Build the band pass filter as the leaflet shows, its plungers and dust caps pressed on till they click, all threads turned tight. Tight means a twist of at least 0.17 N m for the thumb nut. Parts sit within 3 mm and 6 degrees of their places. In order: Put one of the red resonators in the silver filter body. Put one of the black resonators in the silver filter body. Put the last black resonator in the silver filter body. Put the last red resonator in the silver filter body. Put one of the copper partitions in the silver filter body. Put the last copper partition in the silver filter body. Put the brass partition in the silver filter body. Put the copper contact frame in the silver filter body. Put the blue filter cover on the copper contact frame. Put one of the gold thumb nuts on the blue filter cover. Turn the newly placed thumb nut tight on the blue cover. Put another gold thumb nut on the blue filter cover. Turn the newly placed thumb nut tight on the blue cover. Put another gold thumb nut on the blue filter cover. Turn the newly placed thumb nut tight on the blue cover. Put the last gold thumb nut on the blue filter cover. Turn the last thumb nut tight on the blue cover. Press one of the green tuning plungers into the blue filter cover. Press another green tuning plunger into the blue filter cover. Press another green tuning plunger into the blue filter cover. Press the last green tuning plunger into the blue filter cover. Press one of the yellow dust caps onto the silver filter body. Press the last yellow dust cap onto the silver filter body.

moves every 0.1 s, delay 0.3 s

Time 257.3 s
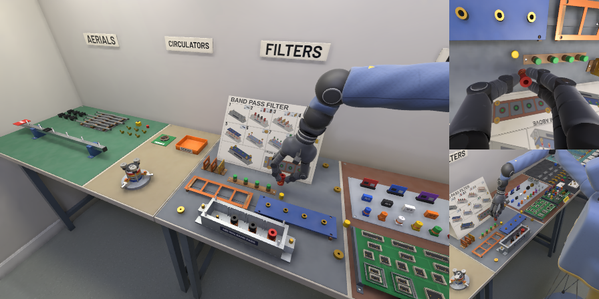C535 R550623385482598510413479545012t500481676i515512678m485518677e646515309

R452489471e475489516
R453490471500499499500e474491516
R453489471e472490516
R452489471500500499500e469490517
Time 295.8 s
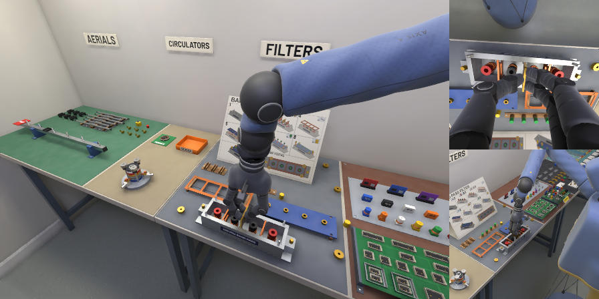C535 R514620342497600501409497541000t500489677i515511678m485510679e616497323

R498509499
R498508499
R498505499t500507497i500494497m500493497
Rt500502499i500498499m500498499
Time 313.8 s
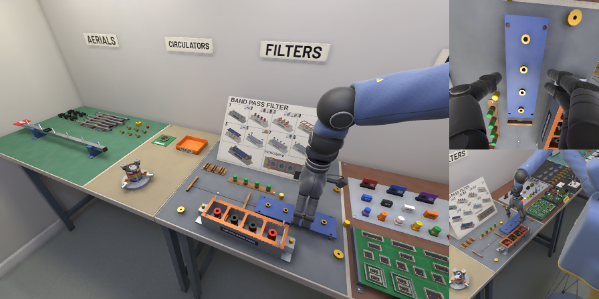C535 R561633354499600499461499408087t500444677i515554678m485554678e646502304

R499504499
hold
hold
Rt500504500i500496500m500496500
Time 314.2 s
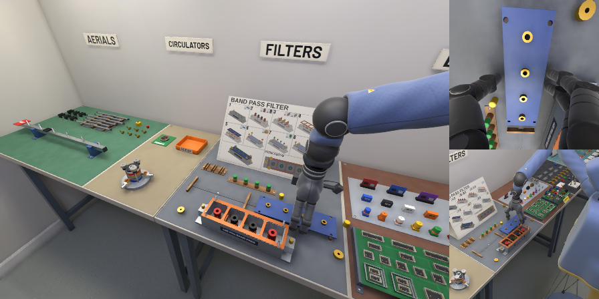C535 R561638354500600499460499408087t500444677i515554678m485554678e646505305

Ri500495500m500495500
Rt500505500i500495500m500495500
Rt500505500i500495500m500495500
Rt500505500i500499500m500499500
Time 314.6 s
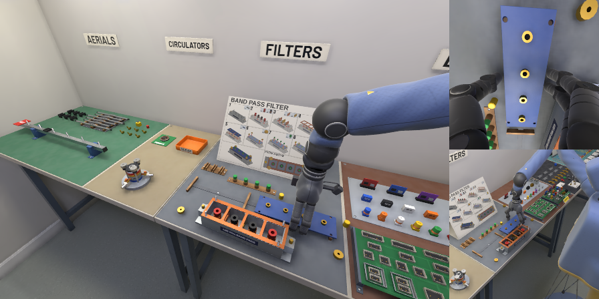C535 R561638354500600499460499408082t500447677i515551678m485551678e646505306

Rt500507499i500495499m500495499
Rt500523496i500483498m500483498
Rt500537490i500471494m500470494
Rt500541488i500467493m500467493
Rt500543487i500465492m500465492
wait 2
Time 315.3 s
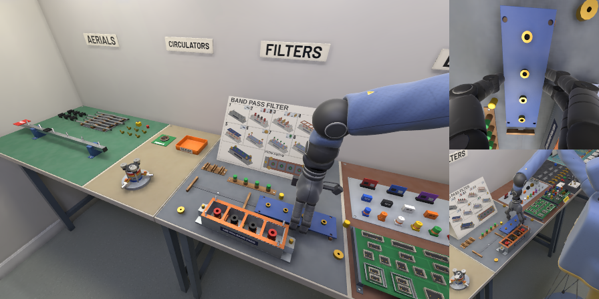C535 R561639354499600499460499408073t500452676i515548678m485548678e646505306

hold
hold
hold
R499497500
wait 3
R499491499
R499482499
R498471499e500483489
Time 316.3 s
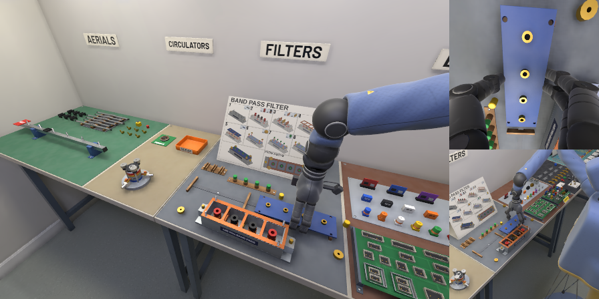C535 R561638354500600499460499408073t500452676i515548678m485548678e646505305

R496463499e499478487
R487458498500501500500e494476490
R476459498e488478497
R463471497500501500500e479484509
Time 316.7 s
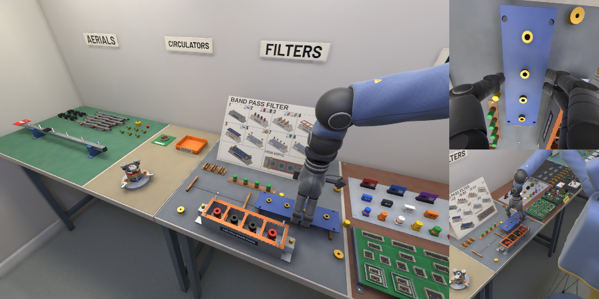C535 R560625354500600499460499408073t500452676i515548678m485548678e645498302

R453484496500501500500e472490519
R448494496500501500500e468496525
R447498495500502501500e467500526
R450501495e469502525
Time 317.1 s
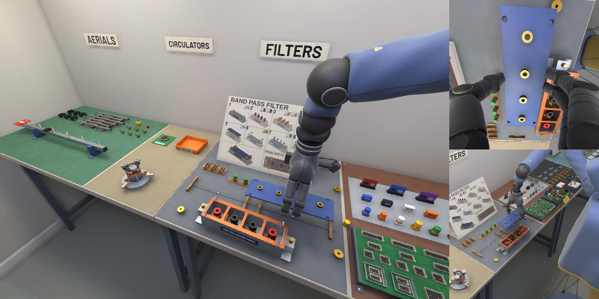C535 R546616353500600500459500409073t500452676i515548678m485548678e636489305

R456503495500501501500e471504523
R469507496e480508518
R481509497e490509512
R492506499e498507505
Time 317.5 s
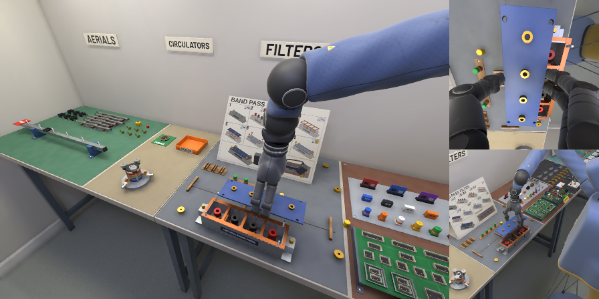C535 R526617351500600500457499410073t500452676i515548678m485548678e621489316

hold
hold
hold
R496499492
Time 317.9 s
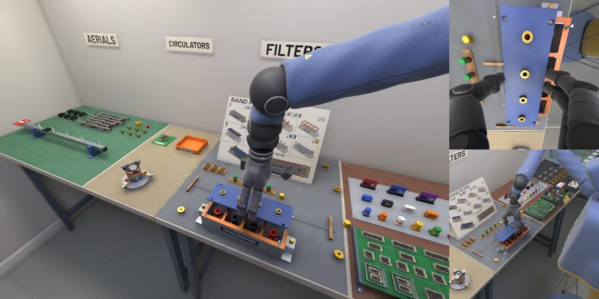C535 R521620350499600499457499410073t500452676i515548678m485548678e617491319

R493499486500501501500
R491500482501501501500
R491501481
R492502484
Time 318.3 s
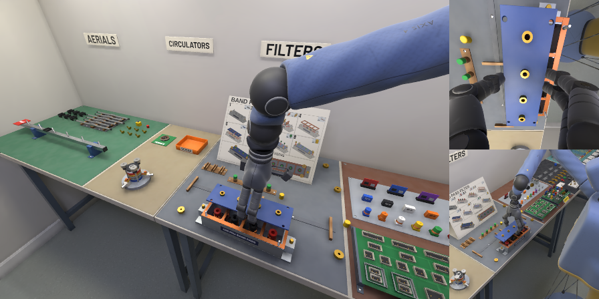C535 R520620348498600500456499410073t500452676i515548678m485548678e618491319

R494501489500500501500
R496500494
hold
hold
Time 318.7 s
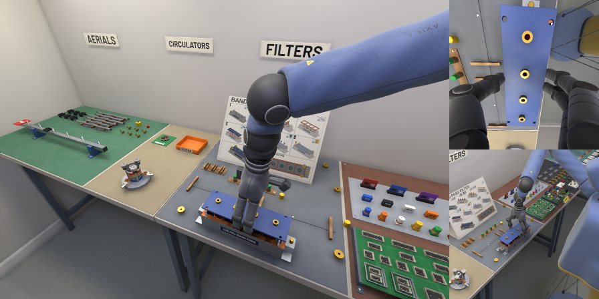C535 R517621342498600501456500410073t500452676i515548678m485548678e617492320

hold
R499500500
R500502500500500499500e497500501
R500504500e497501502
R499505499e500504502
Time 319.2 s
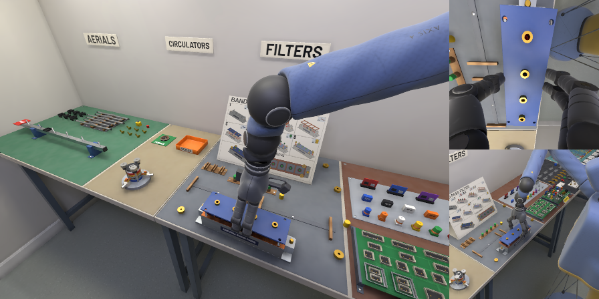C535 R517621341497600501456499410073t500452676i515548678m485548678e617493320

R498505499
R499504499
R499503500
R499502499
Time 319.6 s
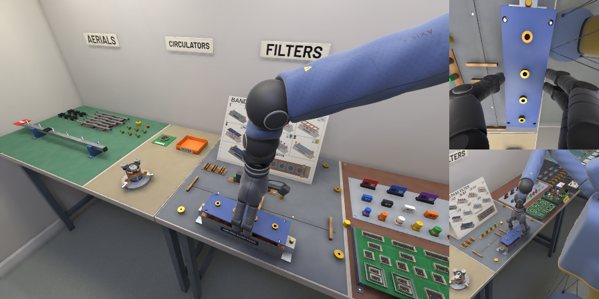C535 R517624341498600500456499410073t500452676i515548678m485548678e616493322

R498501499
hold
hold
hold
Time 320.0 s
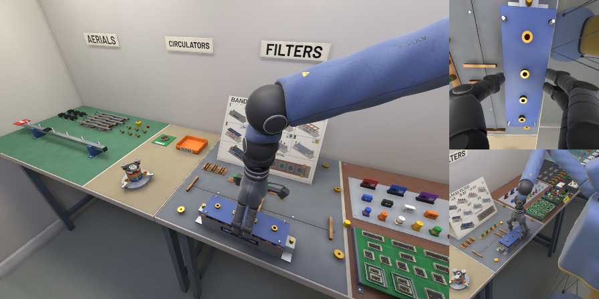C535 R517626341498600500456499410073t500452676i515548678m485548678e616495322

hold
hold
hold
R499499499
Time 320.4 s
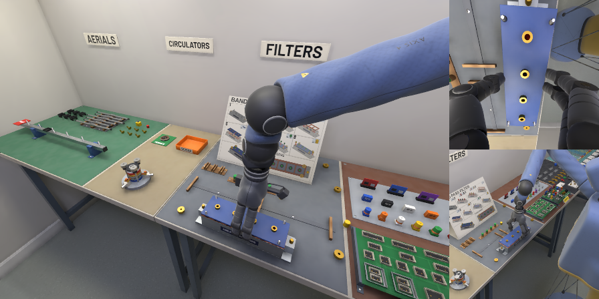C535 R517626341498600500456499410073t500452676i515548678m485548678e616495322

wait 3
R499499500t500522496i500482498m500482498
Rt500499500i500499500m500499500
Rt500499500i500501500m500501500
Rt500498500i500502500m500502500
Rt500498500i500503500m500503500
Rt500495500i500505500m500505500
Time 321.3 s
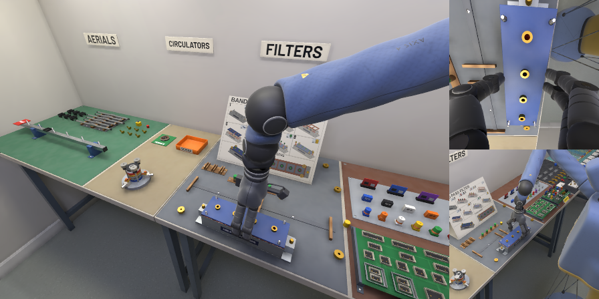C535 R517626341498600500456499410077t500450676i515549678m485549678e616495323

Rt500495500
Rt500497500m500502500
Ri500501500
hold
hold
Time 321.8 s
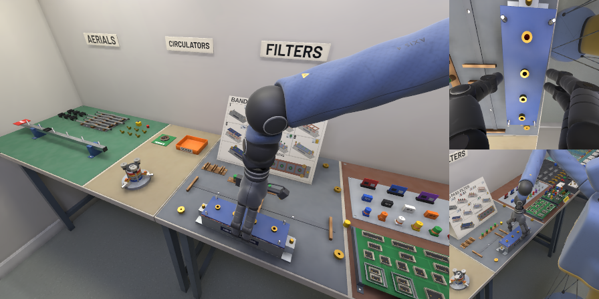C535 R517626341498600501456499410087t500445676i515554678m485554678e616495322

hold
R499491499
R500483498t500505500i500496500m500496500
R507477496t500512500i500488500m500488500
R517476494t500512500i500488500m500488500
R533482490500502499500t500512500i500488500m500488500e532489473
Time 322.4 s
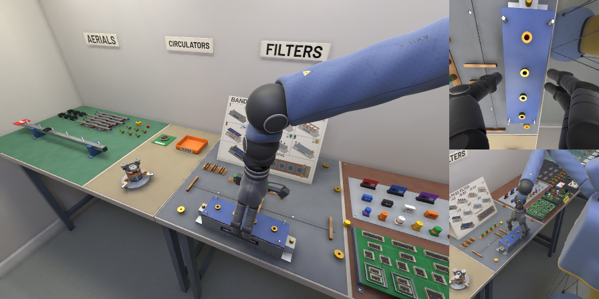C535 R517623341498600501456499410085t500445676i515554678m485553678e617493321

R545490487500503499500t500512500i500488500m500488500e541495468
R551496484499503499500t500512500i500488500m500488500e547501465
R552499484499503499500t500511500i500488500m500488500e547505463
R550499485500503499500t500505499i500496499m500496499e545506462
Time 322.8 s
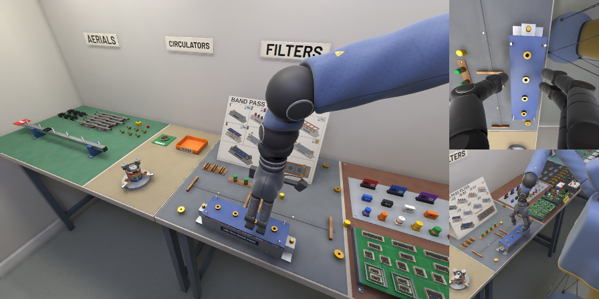C535 R531616337498600501454500411055t500461677i515539678m485539678e629488310

R551499484500504499500t500517495i500487497m500487497e544507459
R551499484499504499500t500504499i500497499m500497499e543508457
R551500484499503499500t500515495i500488497m500487497e540511456
R549505485500503499500t500494503i500503502m500503502e537515457
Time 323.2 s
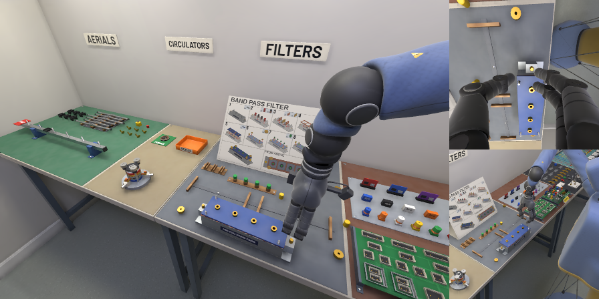C535 R553616331498600501450500414031t500474675i515527677m485527677e649491293

R546512486500503498500e534519462
R533524490500503498500m500506502e524523480
R520533494e515525496
R508530497499501499500
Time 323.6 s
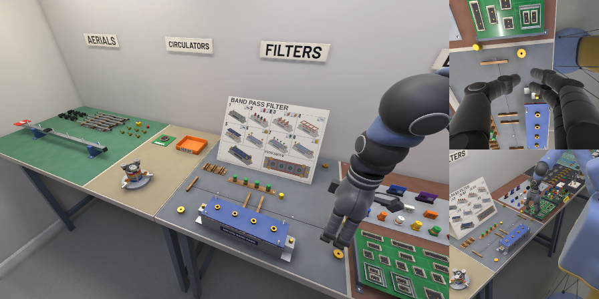C534 R574618324499600501446500416025t500476676i515524677m485524678e665496275

R501521499
R498510499
hold
hold
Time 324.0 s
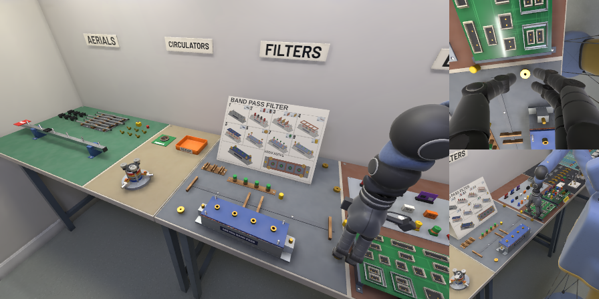C535 R580631323499600499444499417030t500473677i515526678m485526678e668505275

R499498500
hold
hold
hold
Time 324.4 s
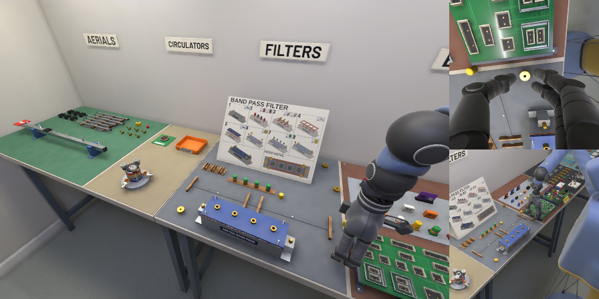C534 R580632323500600500444500417030t500473677i515526678m485526678e669505276

R499498500
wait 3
R496506500
R495512501501500499500
R496514501
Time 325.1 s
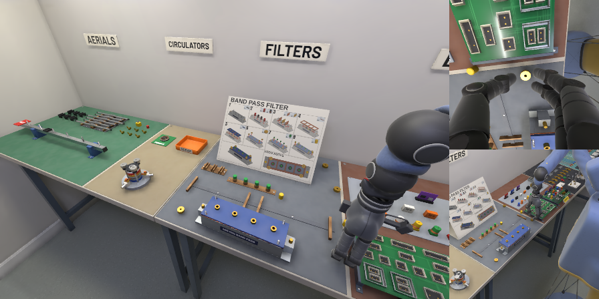C535 R580632323500600500444500417030t500473677i515526678m485526678e669505276

R498511500
R499507499
R499504499
hold
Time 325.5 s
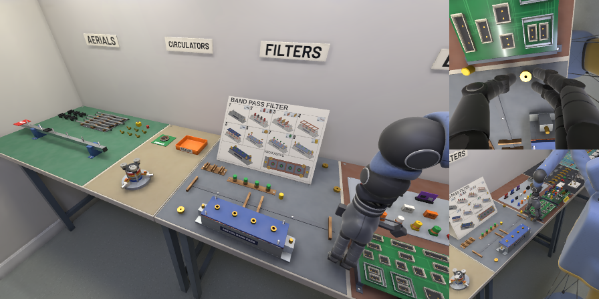C535 R579637323500600500444500417030t500473677i515526678m485526678e668509279

R498500499
Rt500505500i500495500m500495500
hold
Rt500505500m500495500
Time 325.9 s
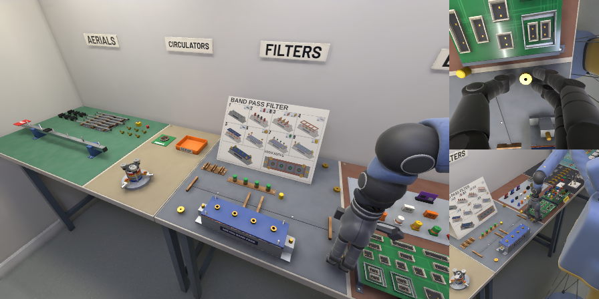C534 R579638323500600500444501417030t500473677i515526678m485526678e668510280

Rt500505500i500495500m500495500
Rt500505500i500495500m500495500
Rt500505500i500495500m500495500
Rt500501500i500500499m500495500
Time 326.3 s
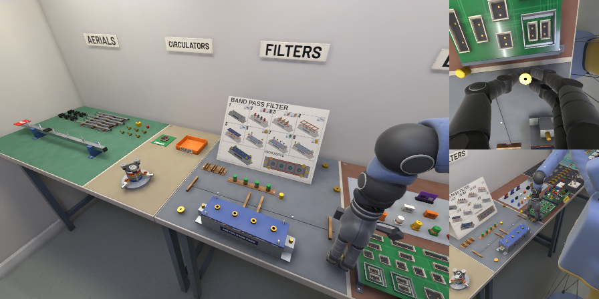C535 R579638323500600501444501417020t500479677i515521678m485520678e668510280

Rt500504498i500498499m500498499
Rt500509496i500494498m500495498
Rt500514494i500490496m500492496
Rt500513495i500489497m500491497
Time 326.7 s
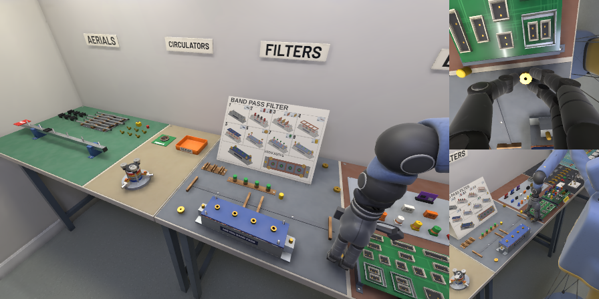C535 R579638323501600501444501417016t500480677i515520678m485517678e668510280

Rm500492497
Ri500489496
hold
hold
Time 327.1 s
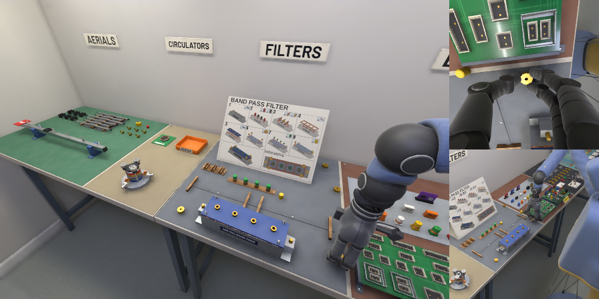C535 R579639323500600500444501417012t500483676i515519678m485515677e668510280

R499493499500499500500e502496494
R499487499500498500500e501492492
R499482500500492500500e502490490
R499480500500484500500e502490489
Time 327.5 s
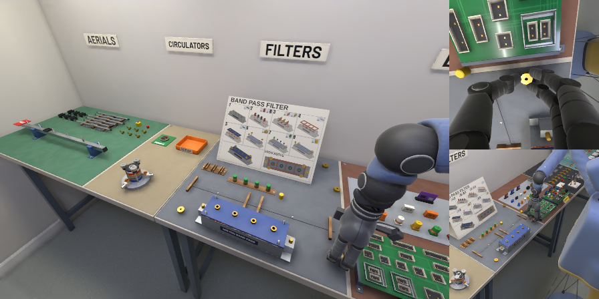C535 R579638323500600500444500417012t500483676i515519677m485515677e668509280

R498476500500474500500e501488488
R497473500500465500500e498486489
R493472501500458500500e496484492
R490474503500454499500e493484498
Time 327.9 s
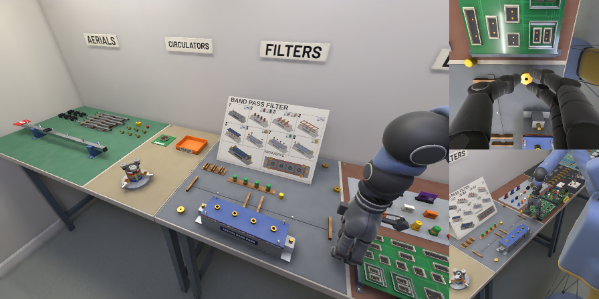C535 R579630323500600500465500406012t500483676i515519677m485515677e667503276

R485478505499451499500e489485505
R480482507499451499500e486486511
R477488508499452499500e483488517
R474492508500451499500e482489519
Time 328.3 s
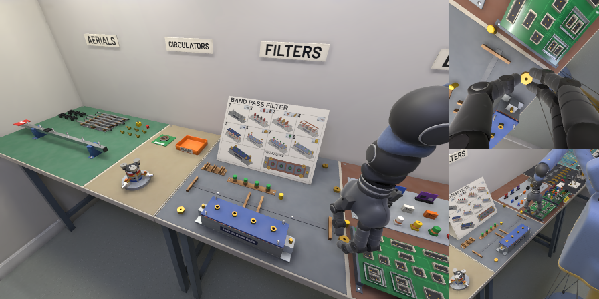C534 R574618325500600499539499408012t500483676i515519677m485515677e664495276

R472496509500451500500e480492521
R472497509500451500500e480493521
R473498509500451499500e480494522
R473499509500451499500e480495521
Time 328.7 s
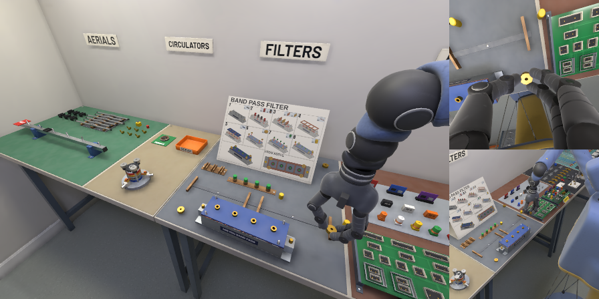C535 R565616328502600499586498449012t500483676i515519677m485515677e654489285

R473499508500452500500e480495518
R473499508501452500500e481496517
R475499508501451500500e482497515
R477500507501452499500e485498513
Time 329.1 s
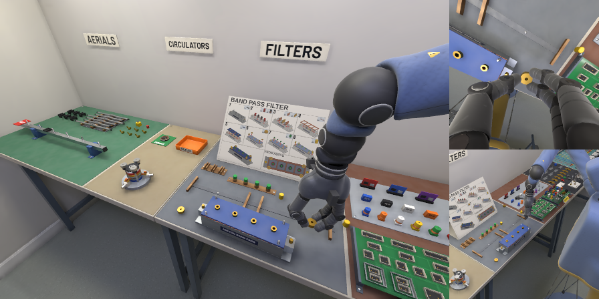C535 R554616332503600500598497519012t500483676i515519677m485515677e644486294

R481500506501459500500e488500510
R485500505501466500500e493500507
R490501503501476500500e497502505
R493502501500486500500e499503504
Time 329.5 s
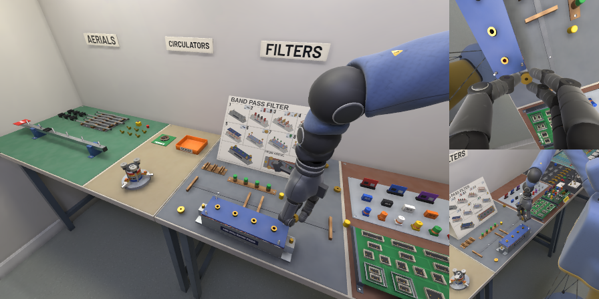C535 R545616336502600503564496577012t500483676i515519677m485515677e636484301

R496501500500494500500
hold
hold
hold
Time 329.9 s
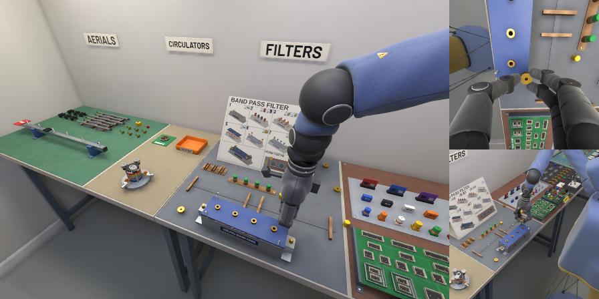C535 R542617337502600504543496590012t500483676i515519677m485515677e634484303

hold
R499499499
R499499498
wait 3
R498503500500499500500
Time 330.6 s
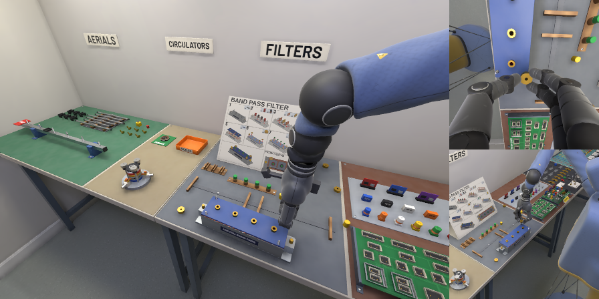C535 R542617337501600504543496590012t500483676i515519677m485515677e634484302

R499506500
R499507500
R499505499
R499504499498500500500
R499503500497500501500
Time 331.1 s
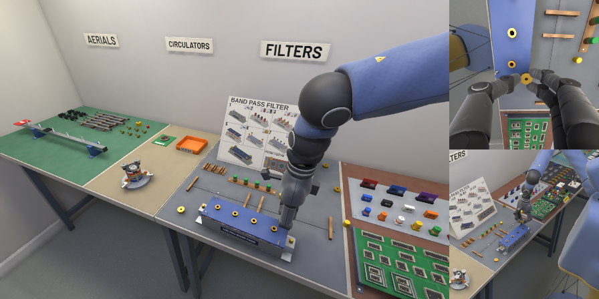C535 R542619337501600504542496590012t500483676i515519677m485515677e634486304

R499504500
R499504500499500501500
hold
hold
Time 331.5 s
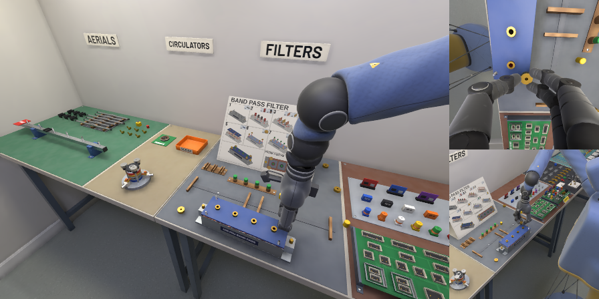C535 R542621337500600501543499590012t500483676i515519677m485515677e635488305

hold
R498499499500520500500
R497499499500540500500e501505502
R497499500499547500500
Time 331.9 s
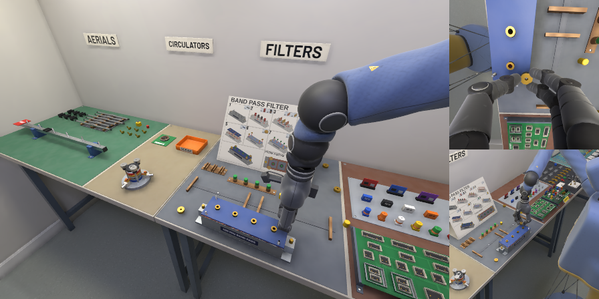C535 R542622337500600500542500591012t500483676i515519677m485515677e635488305

R497499500499548500500t500510496i500488496m500492497e502506502
R497499500500549500500
R497499500500548500500e503507502
R498499500500548500500
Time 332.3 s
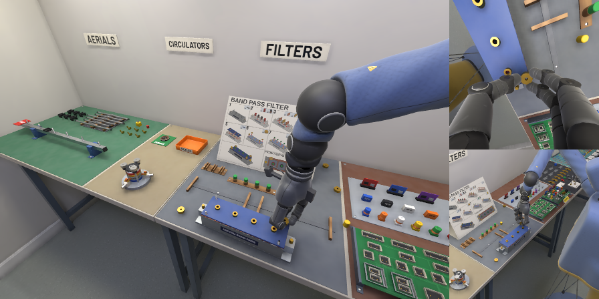C535 R542622337500600500584500555011t500483676i515519677m485515677e635490306

R498499500500548500500e504507502
R498499501500548501500
R498499501500547501500e505507500
R499499500500548500500
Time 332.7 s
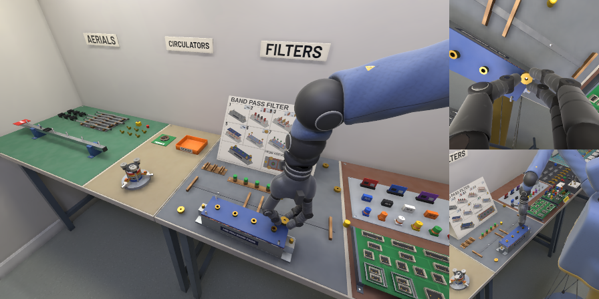C535 R541622338500600500599500486011t500483676i515519677m485515677e636492307

R499499500499548500500
R499499501499548500500e505508501
R499499501500548500500
R499499500500548500500e505506500
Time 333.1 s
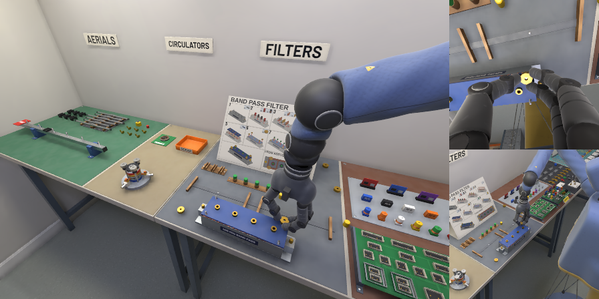C535 R541622339500600500566500425011t500482676i515518677m485514677e637495308

R500499500500548501500
R500499500500548500500e507506499
R500499500500548500500
R500499500500548500500e505507500
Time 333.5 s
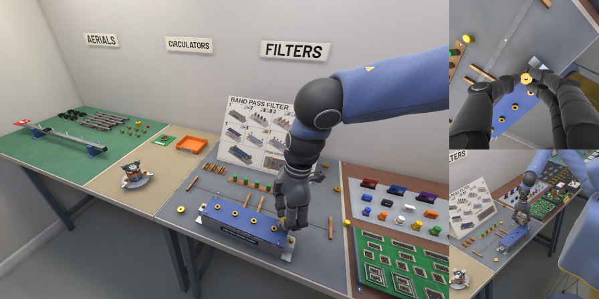C535 R542622339500600500501500400011t500482676i515518677m485514677e638497308

R500499499500547500500
R500499499500547500500e506507499
R500499499500548501500
R500499498500548501500e506506498
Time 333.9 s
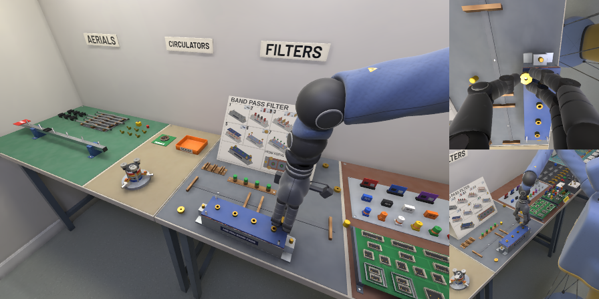C535 R543622339500600500435500424011t500482676i515518677m485514677e639500308

R500499498500549500500
R500499498499548500500
R500499498499548500500e505506499
R499499497500548500500
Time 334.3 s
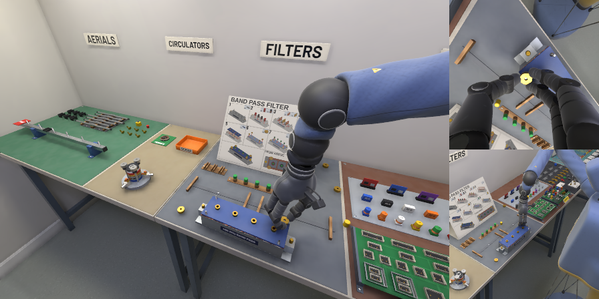C535 R543623339500600501401500484011t500482676i515518677m485514677e641502308

R499499497500548500500e503505499
R499499497500548500500
R498499497500548500500e503505500
R498499497500547500500t500510497i500491497m500495498
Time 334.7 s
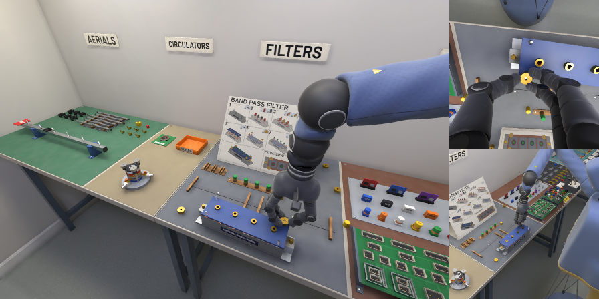C535 R543623338500600500415500553011t500482676i515518677m485514677e642504309

R498499498500532500500t500504499i500496499m500498499
R499499499500513500500t500499500i500501500m500501500
R499499499t500498500i500502500m500501500
Rt500498500m500502500
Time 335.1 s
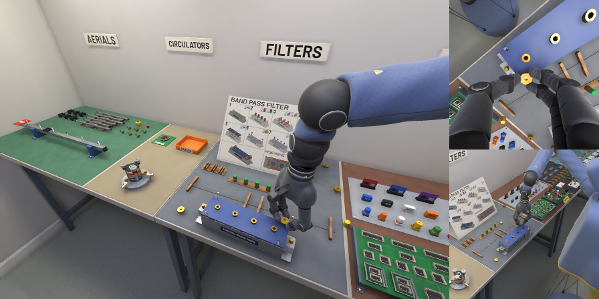C535 R543622337500600500468500595012t500483676i515518678m485515677e642505309

hold
hold
hold
R498497500500480500500e501497498
R498494501500460500500i500500499
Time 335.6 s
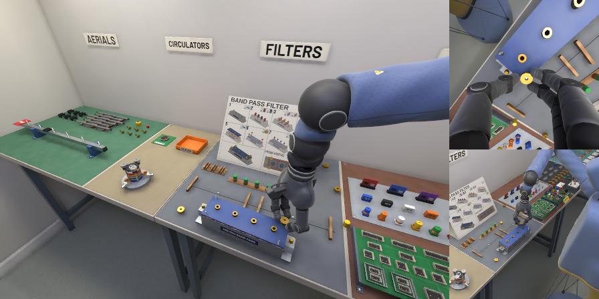C535 R543622337500600500473500596017t500480676i515521678m485518677e642506309

R498494501500451499500e500493497
R498496500500452499500e500494497
R499497500500451500500t500499500i500499501e501496496
R499498500500451500500m500502500
